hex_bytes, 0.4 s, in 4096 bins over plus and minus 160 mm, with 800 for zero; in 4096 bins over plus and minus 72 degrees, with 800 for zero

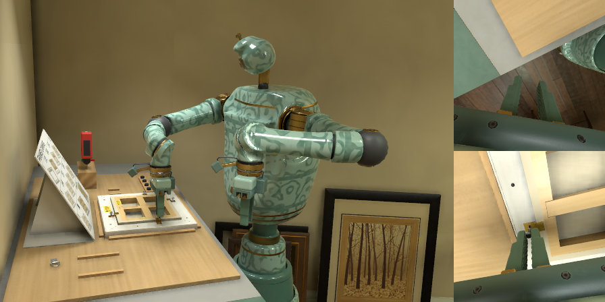R -187 498 1266, 2 100 -3, -34 3 94, 8. L 72 406 1020, 0 100 0, 34 0 94, 24. Base. Camera 1450, 1 22 98, 100 -5 0

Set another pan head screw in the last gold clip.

80D802833800800800FFF800800800800800800C89800800800
